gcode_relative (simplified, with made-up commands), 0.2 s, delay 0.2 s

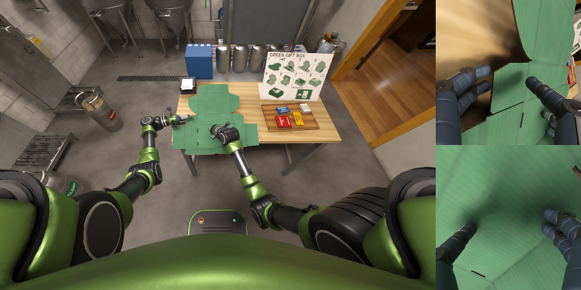R 587 -2 25, 33 0 -94, -64 -73 -23, 87, tips 0 -52 146, 12 53 146, -12 53 146. L 708 184 56, 53 -65 -55, -16 -71 68, 45, tips 0 32 146, 12 -31 147, -12 -31 147. Base. Camera 98 1 782, 50 0 -87, -1 -100 0

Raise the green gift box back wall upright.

T1 G91 G1 X0.0 Y0.0 Z0.0 A0.0 B0.0 C0.0 S88.4
T2 G91 G1 X-1.0 Y-1.2 Z3.1 A2.4 B0.2 C0.5 S36.3
T2 M100 (thumb) 0.0 -5.1 -0.3
T2 M100 (index) 0.0 4.3 -0.4
T2 M100 (middle) 0.0 4.3 -0.4
